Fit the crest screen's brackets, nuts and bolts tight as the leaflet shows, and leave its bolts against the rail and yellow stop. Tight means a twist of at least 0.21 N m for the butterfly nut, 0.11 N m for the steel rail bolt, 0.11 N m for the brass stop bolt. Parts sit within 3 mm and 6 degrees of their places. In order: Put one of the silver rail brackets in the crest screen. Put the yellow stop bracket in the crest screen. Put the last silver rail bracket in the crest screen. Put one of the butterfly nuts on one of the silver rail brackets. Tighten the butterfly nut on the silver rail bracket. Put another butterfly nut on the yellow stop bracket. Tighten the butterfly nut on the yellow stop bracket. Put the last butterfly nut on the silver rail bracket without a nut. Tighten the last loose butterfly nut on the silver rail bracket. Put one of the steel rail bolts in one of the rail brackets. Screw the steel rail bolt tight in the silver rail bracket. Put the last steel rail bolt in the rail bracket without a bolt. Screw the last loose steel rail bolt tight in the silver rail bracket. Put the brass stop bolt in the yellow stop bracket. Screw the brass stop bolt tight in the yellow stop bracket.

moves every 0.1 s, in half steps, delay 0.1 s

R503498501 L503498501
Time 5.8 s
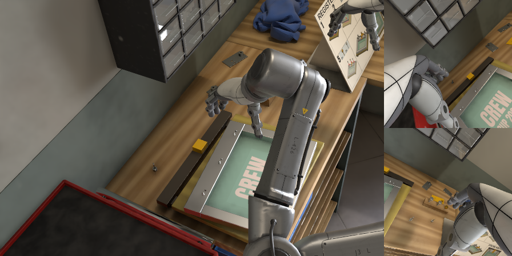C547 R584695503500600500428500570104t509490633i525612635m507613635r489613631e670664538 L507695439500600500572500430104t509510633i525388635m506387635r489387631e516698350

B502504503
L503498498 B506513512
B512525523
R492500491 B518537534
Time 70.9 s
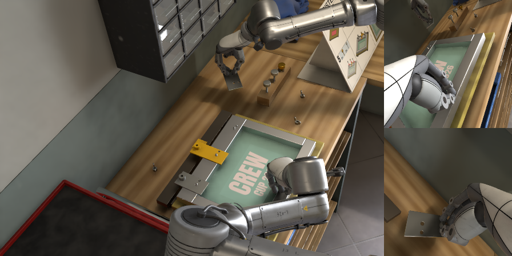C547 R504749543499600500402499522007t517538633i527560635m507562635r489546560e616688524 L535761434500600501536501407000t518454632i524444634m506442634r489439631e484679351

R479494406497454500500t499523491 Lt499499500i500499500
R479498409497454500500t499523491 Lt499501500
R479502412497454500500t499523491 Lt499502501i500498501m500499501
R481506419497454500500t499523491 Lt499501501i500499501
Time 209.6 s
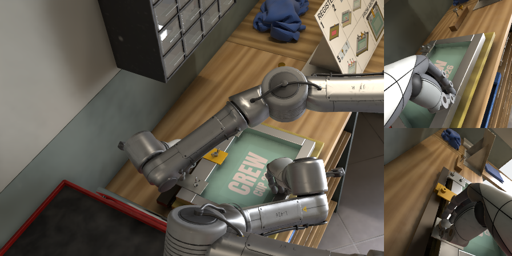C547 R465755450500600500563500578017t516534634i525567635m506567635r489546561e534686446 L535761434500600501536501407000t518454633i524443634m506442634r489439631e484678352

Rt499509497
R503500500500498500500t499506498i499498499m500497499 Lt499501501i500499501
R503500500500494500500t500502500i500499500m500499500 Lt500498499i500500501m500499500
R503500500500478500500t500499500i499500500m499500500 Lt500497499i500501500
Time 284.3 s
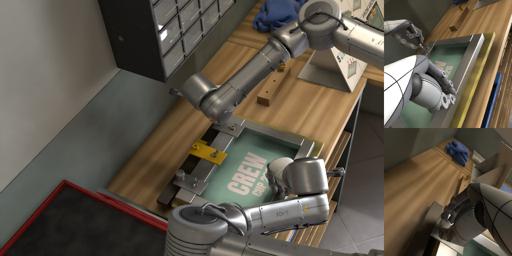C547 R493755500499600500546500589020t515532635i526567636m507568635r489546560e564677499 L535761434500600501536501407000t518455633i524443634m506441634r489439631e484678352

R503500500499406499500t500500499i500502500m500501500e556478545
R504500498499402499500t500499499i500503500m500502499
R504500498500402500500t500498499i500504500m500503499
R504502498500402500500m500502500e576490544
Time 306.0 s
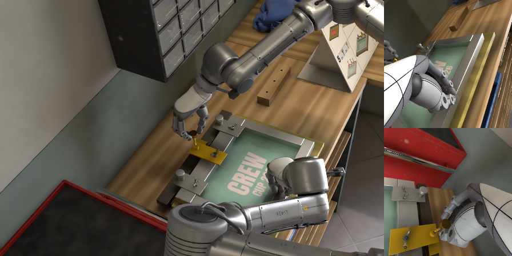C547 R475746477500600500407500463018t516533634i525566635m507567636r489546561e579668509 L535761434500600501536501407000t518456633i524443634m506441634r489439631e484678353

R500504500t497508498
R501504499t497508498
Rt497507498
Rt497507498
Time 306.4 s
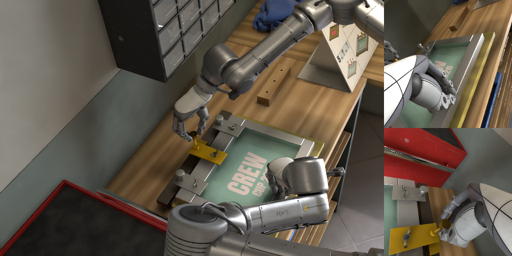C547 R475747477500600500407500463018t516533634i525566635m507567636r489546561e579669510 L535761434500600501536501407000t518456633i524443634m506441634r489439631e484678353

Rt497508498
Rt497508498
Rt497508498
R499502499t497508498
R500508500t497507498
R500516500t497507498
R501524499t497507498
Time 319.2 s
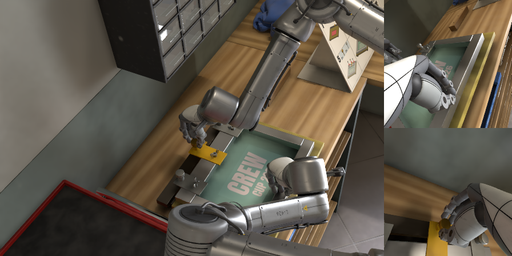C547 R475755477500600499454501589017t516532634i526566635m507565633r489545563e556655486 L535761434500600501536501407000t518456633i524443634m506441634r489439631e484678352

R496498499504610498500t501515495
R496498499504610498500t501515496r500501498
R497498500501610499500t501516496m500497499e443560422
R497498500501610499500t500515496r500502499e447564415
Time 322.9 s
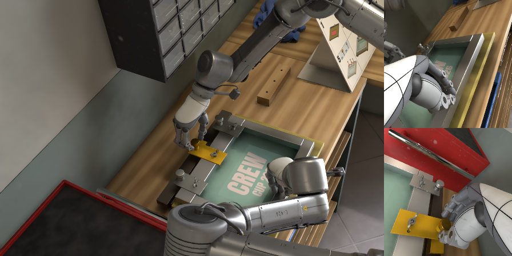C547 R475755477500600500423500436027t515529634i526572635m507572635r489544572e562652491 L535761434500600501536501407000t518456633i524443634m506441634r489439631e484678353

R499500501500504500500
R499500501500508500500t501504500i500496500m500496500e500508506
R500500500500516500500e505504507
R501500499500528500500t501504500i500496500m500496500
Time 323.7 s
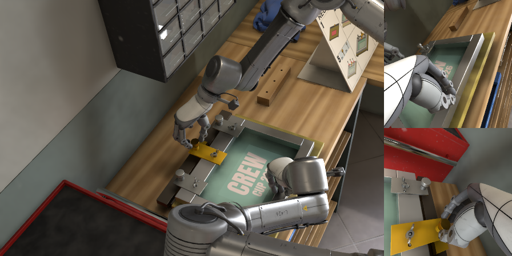C547 R475755477501600499401500486021t515531634i525568635m507569634r489544571e567650495 L535761434500600501536501407000t518456633i524443634m506441634r489439631e484678352

R500498497503610500500t501515496r500500497
R500498497501608499500t501517496i499495499m500497499r500500497
R498498496503608500500t501515496r500500497
R498498496504610498500t501515496r500500497e428508428
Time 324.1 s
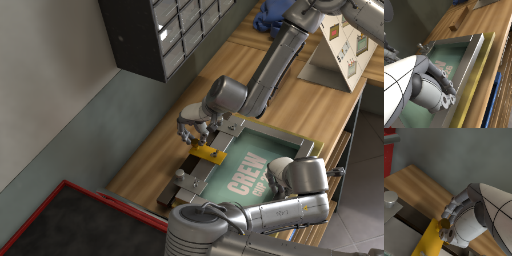C547 R475755477500600498422501562017t516533634i525567635m507565634r489544567e562655492 L535761434500600501536501407000t518456633i524443634m506441634r489439631e484678352

R497500497504610498500t501515496i499494498r500500497
R496500499504610498500t501515496r500501497e430526416
R496500499504610498500t501515495r500501497
R496498499501610499500t501516495r500501497
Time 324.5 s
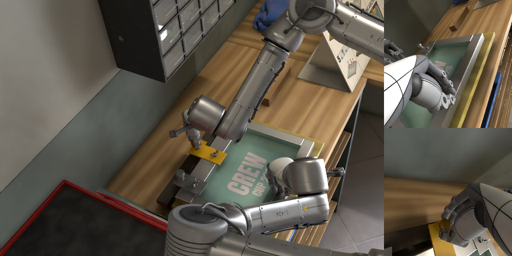C547 R475755477500600499492501600017t516532634i525566635m507565634r489545563e548659476 L535761434499600501536501407000t518456633i524443634m506441634r489439631e484678353

R497500500501610499500t501516495r500501498e445562421
R497500500503606497500t501515495m500496498
R497500500503596500500t501515496r499501499e457578422
R499500501503584500500t501514496
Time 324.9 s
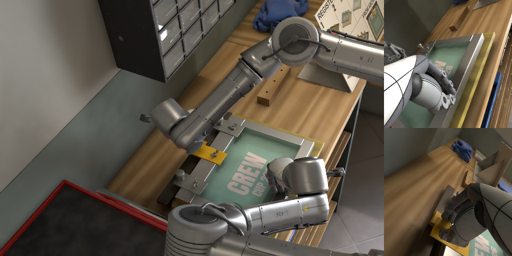C547 R475755477500600499558500581017t516534634i525567635m507566634r489546561e540669465 L535761434500600501536501407000t518456633i524443634m506441634r489439631e484678353

R499498501501566499500t500513496
R501500501500536500500t500512496i499492498m499494498
Rt500512497
Rt500512497
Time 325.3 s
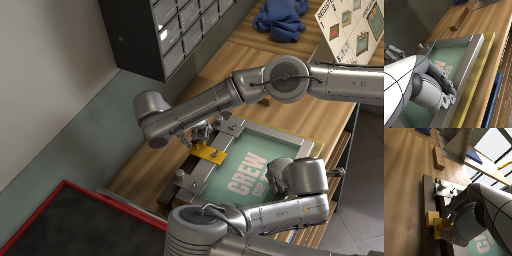C547 R474755477501600500589500545017t516534633i525568635m506567634r488546560e536682454 L535761434500600501536501407000t518456633i524443634m506441634r489439631e484678352

Rt500512497
R501500501500498500500t500508498i500496499m500496499
R501500501500492500500t500501500i500499500m500499500
R500500500500476500500t500499500i500501500m500501500
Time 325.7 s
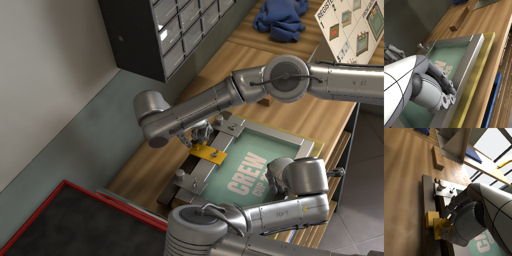C547 R474755477501600500589500546017t516534634i525568635m506567634r488546560e535682454 L535761434500600501536501407000t518456633i524443634m506441634r489439631e484678352

R501500501500444500500e515440532
R501500501500416500500t500499500i500501500m500501500
R503498503499406501500t500498500i500501500
R503498500499402501500i500502500m500501500e534430555
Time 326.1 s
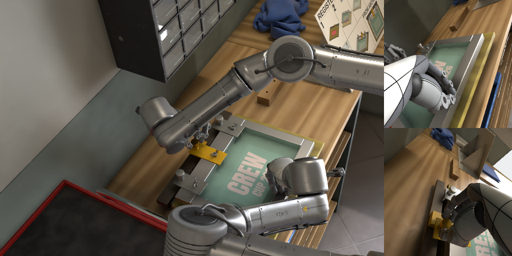C547 R474755477501600501565499576021t516532634i525569635m506569635r488546560e539670460 L535761434500600501536501407000t518456633i524443634m506441634r489439631e484678352

R503500500499402501500t500498499m500501499
R503500500497402500500e543448554
R501500501497402500500
R500498500499400501500t500501500
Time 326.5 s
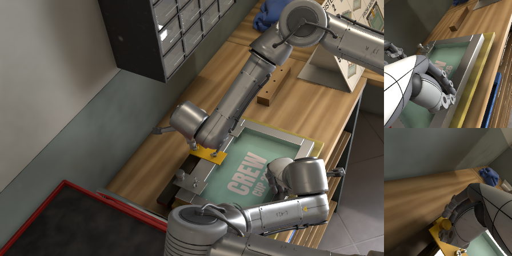C547 R475755477501600500488500599024t515530633i525571635m506570634r488546560e550654475 L535761434500600501536501407000t518456633i524443634m506441634r489439631e484678352

R501500501499400501500r500500501e561498584
R501500501496402502500t500500501m500501501r500498504e569524597
R500500503496402502500i500501500m501501501r500499505
R500498503496402502500t500499501m501501501r501499506
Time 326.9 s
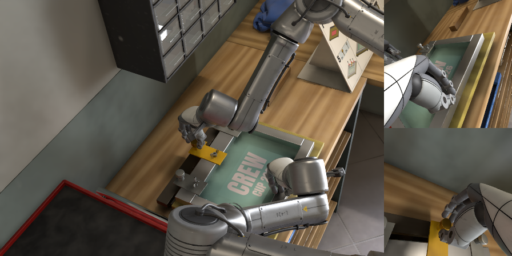C547 R475755477502600501424501565024t515531634i525571635m506571634r488545563e563655493 L535761434500600501536501407000t518456633i524443634m506441634r489439631e484678352

R500500503496402502500t500499500r501499506e545506546
R500500503496402502500m500501500r501499505
R499500501497402503500r500499504
R495498503497408503500
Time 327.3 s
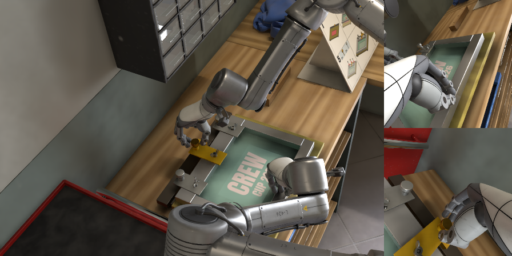C547 R475755476502600501400502497026t515530634i525572635m507572635r490544570e568652497 L535761434500600501536501407000t518456633i524443634m506441634r489439631e484678352

R492492503497418503500e454482446
R492490503497428503500e474524484
R505504507500444497500e483540501
R502502504499472499500e487526499
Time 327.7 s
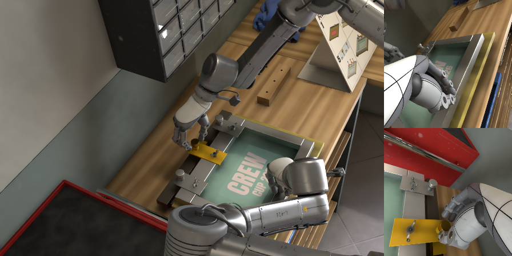C547 R475755477500600500419500442027t515529634i525572635m507572635r489543571e562652491 L535761434500600501536501407000t518456633i524443634m506441634r489439631e484678352

hold
hold
R499498501
hold
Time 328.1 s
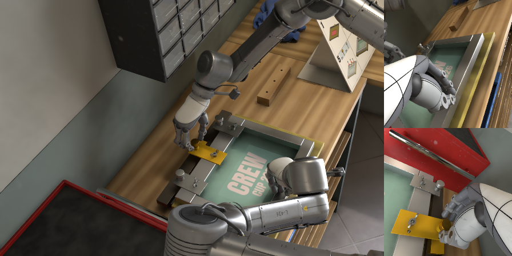C547 R475755477500600500423500436027t515529634i525572635m507572635r489543571e562653491 L535761434500600501536501407000t518456633i524443634m506441634r489439631e484678352

hold
R499500501
R500500503
hold
hold
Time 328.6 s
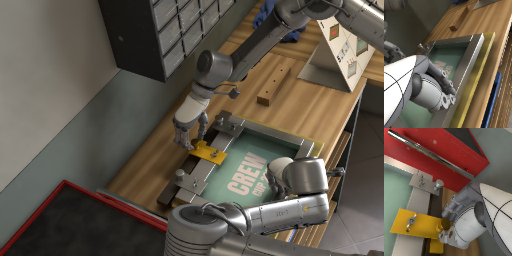C547 R475755477500600500423500436027t515529634i525572635m507572635r489543571e562653491 L535761434500600501536501407000t518456633i524443634m506441634r489439631e484678352

hold
R500498497500502500500t500503500i500497500m500498500
R500498497500508500500t501504500i500495500m500496500e502504504
R500498497500516500500t501504500i500495500m500496500e505502507
R501500499500528500500t500499500i500496500m500496500
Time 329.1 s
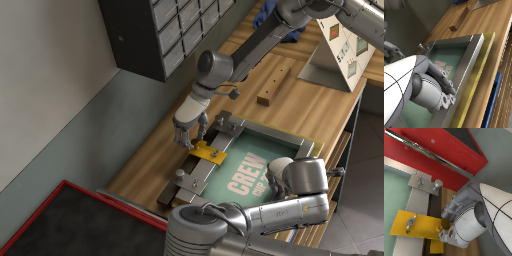C547 R475755477500600500419500441021t515531634i526568636m507569635r489543571e563653492 L535761434500600501536501407000t518456633i524443634m506441634r489439631e484678352

R500500497500560500500t500503499i500499499m500500499
R500500497500592500500t501510498i499497499m500498499r500500498
R500498497501606501500t502516496i499495498m500496498r500500497
R500498497503608500500t501516495i499494498r500500497e508530521
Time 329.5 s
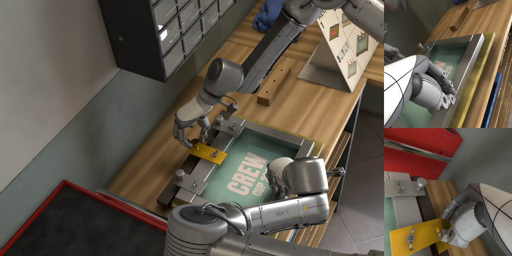C547 R475755477500600499400500497018t515532634i525566635m507566634r489543569e567650495 L535761434499600501536501407000t518456633i524443634m506441634r489439631e484678352

R500500497503608500500t501516496i499493498m500495499r500500497e491548513
R501500499501608499500t501517495m500497499r500500497
R500500497503610500500t501515496i499493498m500496499r500500497
R498500496504610498500t501516496r500501497e428508428
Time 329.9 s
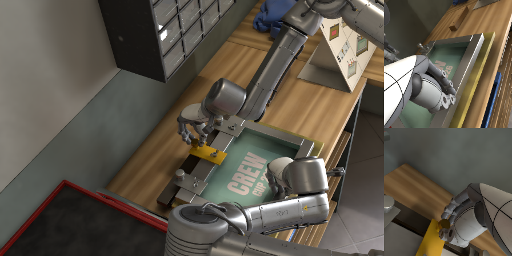C547 R475755477500600499429501570017t516532634i525566635m507565634r489544566e562657493 L535761434500600501536501407000t518456633i524443634m506441634r489439631e484678352

R497500497503610497500t501516496r500501497
R497500497503608497500t501516495r500501497e430524416
R499500499504610498500t501516495r500501497
R499500499504610498500t501516495
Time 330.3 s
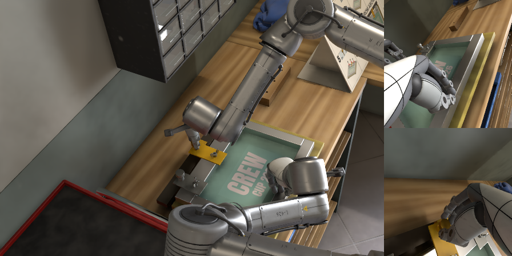C547 R475755477500600499502501600017t516532634i525566635m507565634r489545562e549661477 L535761434499600501536501407000t518456633i524443634m506441634r489439631e484678352

R497500500501608499500t501516495r500501498e443558420
R497500500501608499500t501516495r500501499
R499500499501598499500t501516495e456576420
R497500500501586499500t501515495
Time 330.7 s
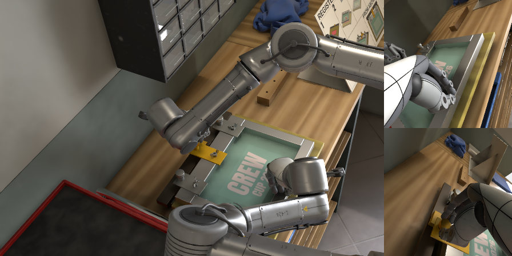C547 R475755477500600499572500570017t516533634i526566635m507566634r489546560e539673462 L535761434500600501536501407000t518456633i524443634m506441634r489439631e484678352

R499500501503564500500t501515496
R501500501501534501500t501514496
R501500501t500513496i499491497m499494497
Rt500513496
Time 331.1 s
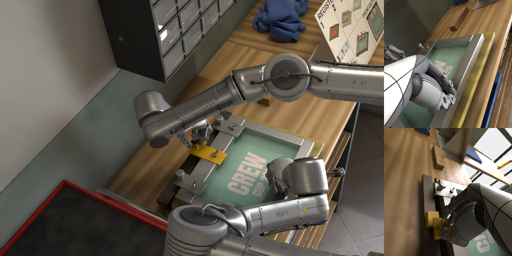C547 R475755477500600500589500546017t516534634i526567635m507566634r489546560e536682455 L535761434500600501536501407000t518456633i524443634m506441634r489439631e484678352

R501500501500500500500t500513496
Rt500513496m500495498
Rt500513496
R500500503500496500500t500507498i499495499m500497499
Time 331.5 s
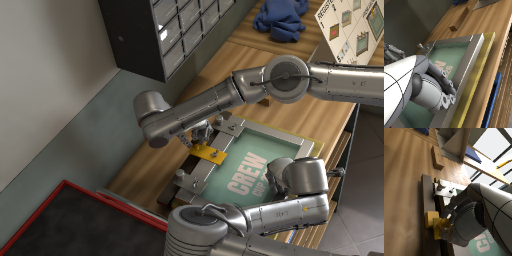C547 R475755477501600500589499545016t516534634i526567635m506566634r489546560e536683454 L535761434500600501536501407000t518456633i524443634m506441634r489439631e484678352

R500500503500492500500t500501500i500499500m500499500
R499500501500472503500t500499500i500501500m500501500
R500500503500438503500e518430543
R501500501500412500500t500499500i500501500m500501500
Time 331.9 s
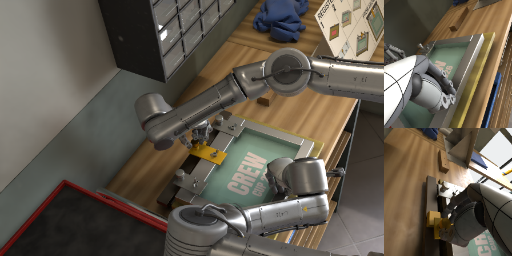C547 R474755477500600500576499565020t516533634i526568635m506568635r489546560e538675459 L535761434500600501536501407000t518456633i524443634m506441634r489439631e484678352

R501498501500402500500t500499500i500501500
R503498500497400500500t500498500i500503500m500502500e539432556
R503498500497400500500t500498500i500502500m500502499
R501500501499402501500m500501500
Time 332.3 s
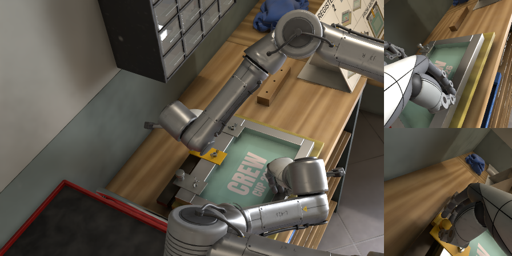C547 R475755477501600501512499599024t515530634i526570635m506570634r489546560e546659471 L535761434500600501536501407000t518456633i524443634m506441634r489439631e484678352

R500500500499402501500e549466562
R500500500497400500500i500501500m500500501r500498504
R501500499496400502500r500498505
R501500501496402502500i499501500m501501500r500499506
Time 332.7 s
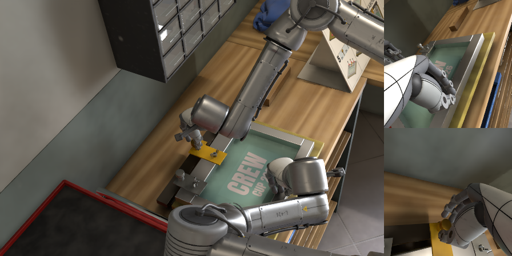C547 R475755477502600501442500581025t515530634i526571635m506570635r489544563e557654485 L535761434500600501536501407000t518456633i524443634m506441634r489439631e484678352

R500500503496402502500t500499500m501501500r500499506
R500500503496400502500m501502500r500499505e562526572
R500500503496400502500r500499504
R500500503497402503500e519490512
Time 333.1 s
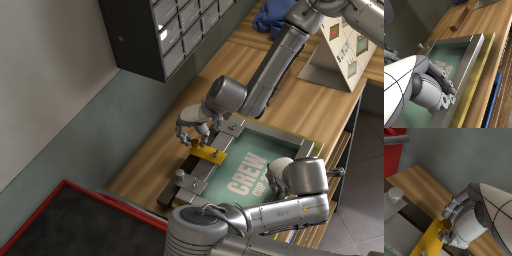C547 R475756477502600501402502521027t515529634i525572635m507572635r489543570e569656498 L535761434500600501536501407000t518456633i524443634m506441634r489439631e484678352

R499500501497402503500
R493494502497408503500r500500501e454458437
R492490503497420503500e459494458
R500496503499430499500e474530490
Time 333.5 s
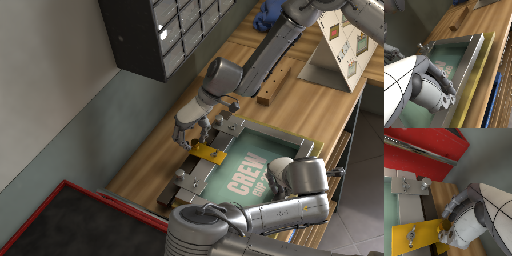C547 R474755476499600501411500455028t515528634i525572635m507572635r489543571e564650491 L535761434500600501536501407000t518456633i524443634m506441634r489439631e484678352

R506502505497452497500
R502502504499478499500
R499500501
hold
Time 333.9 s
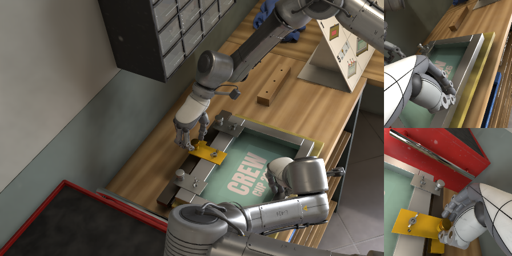C547 R475755477500600500423501436027t515529634i525572635m507572635r489543571e562653491 L535761434500600501536501407000t518456633i524443634m506441634r489439631e484678352

hold
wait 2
R499500499
hold
hold
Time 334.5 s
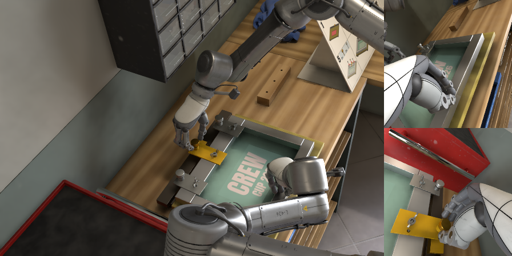C547 R475755477500600500423500436027t515529634i525572635m507572635r489543571e562653491 L535761434500600501536501407000t518456633i524443634m506441634r489439631e484678352

hold
R501500499500504500500t501503500i500496500m500497500e499506501
R501500499500508500500t501504500i500495500m500496500e503506505
R500500500500516500500t501504500i500495500m500496500e506504508
R500500497500528500500t500499500i500499500m500498500
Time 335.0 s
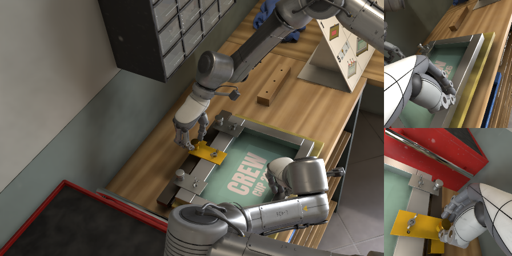C547 R475755477501600500419500441021t515531634i526568635m507569635r489543571e563653492 L535761434500600501536501407000t518456633i524443634m506441634r489439631e484678352

R500500497500560500500t500504499i500499499r500500499
R499498499500590500500t501510498i499496499m499497499r500500497
R500498497501606501500t501516496i499494498m499495498
R500498497501610501500t501516496r500500497e503518511
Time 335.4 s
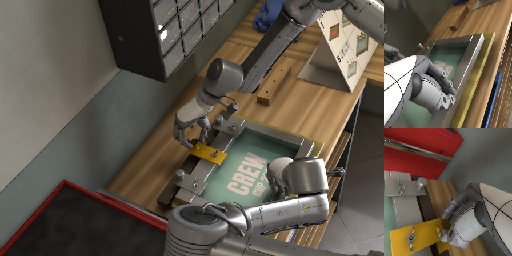C547 R474755477501600499400500496018t515532634i525566635m506566634r489543569e567650494 L535761434499600501536501407000t518456633i524443634m506441634r489439631e484678352

R500500497503610500500t501517495i499493498m500495498r500500497e492544512
R500500497501608499500t501517495m500496499r500500497
R500500497501608499500t501516495r500500497
R498500496504608498500t501516496r500501497e428510428
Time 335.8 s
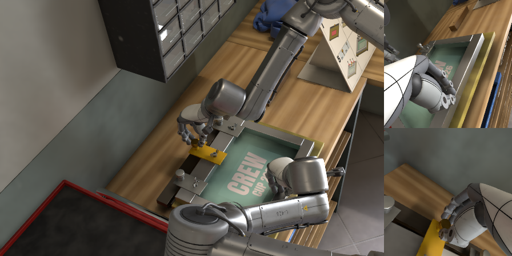C547 R475755477500600498429501570017t516532634i525566635m506565634r489543565e562656492 L535761434500600501536501407000t518456633i524443634m506441634r489439631e484678352

R498500496504610498500t501516496r500501497
R498500496504610498500t501516496r500501497e429524415
R499500499503608497500t501516495
R497500497501608499500t501516495r500501498
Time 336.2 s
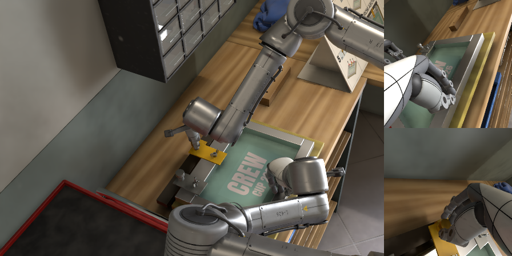C547 R475755477500600499492501600017t516533634i525566635m506565634r489544562e552658480 L535761434499600501536501407000t518456633i524443634m506441634r489439631e484678352

R499500499501610499500t501515495e442562421
R499500499501608499500t501515495r500502499
R499500499501596499500t501515495e455578425
R497500500501586499500t500514496i499492498m500495498
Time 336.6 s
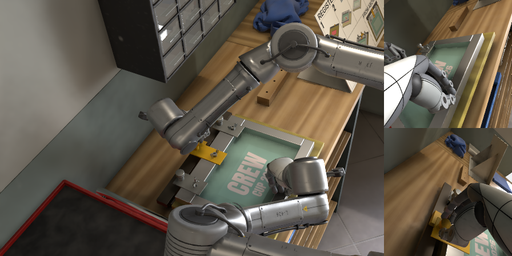C547 R475755477500600500565500576017t516533634i525566635m506566635r489546560e541669465 L535761434500600501536501407000t518456633i524443634m506441634r489439631e484678352

R499500499501566499500t500514496i499491497
R501500499500534500500t500513496
Rt500512496m500493497
Rt500512496
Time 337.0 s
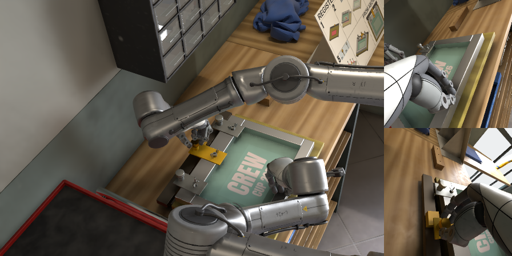C547 R475755477501600500589500545017t516534634i526567635m506567635r489547560e536683454 L535761434500600501536501407000t518456633i524443634m506441634r489439631e484678352

Rt500513496
R500500500500498500500t500507498i499495498m500496498
R500500500500492500500t500501500i500499500m500499500
R500500500501472501500t500499500i500501500m500501500e505468515
R500500500500436503500
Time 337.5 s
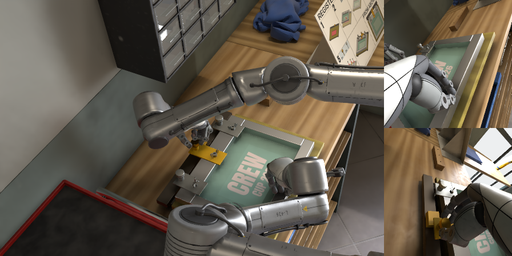C547 R474755477501600500587499550018t516534634i526568636m506567635r489547560e536679455 L535761434500600501536501407000t518456633i524443634m506441634r489439631e484678352

R501500501499410501500t500499500i500501500m500501500e527412551
R501498501497402500500t500498500
R503498500499402499500t499497500i500502500m500502500
R503500500499402501500i500502500e541438553
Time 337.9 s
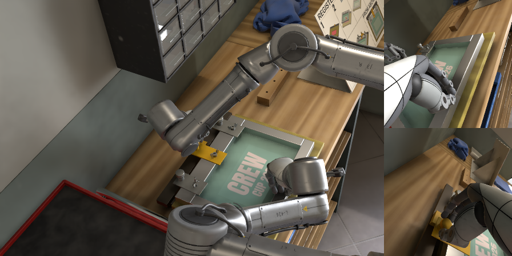C547 R474755477501600500539499592021t516532634i527569636m506569635r489547560e543662467 L535761434500600501536501407000t518456633i524443634m506441634r489439631e484678352

R501500501499402501500i500502500
R501498501499402501500m500501500r500498505
R500500500497402500500i499501500r500497507
R503502500497402500500m501501500r500497507e562504587
